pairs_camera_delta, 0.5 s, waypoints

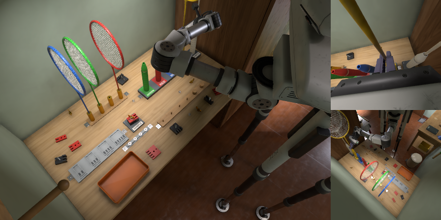R 89 -419 1228, -55 -12 83, 69 -62 38, 6. Base. Camera 1092, 0 -52 -85

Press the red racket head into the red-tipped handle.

position x=+0 y=+1 z=+1 rotation rx=-0.2 ry=+0.0 rz=-0.1 grip=+31 | base forward=+0 left=+0 turn_left=+0.0
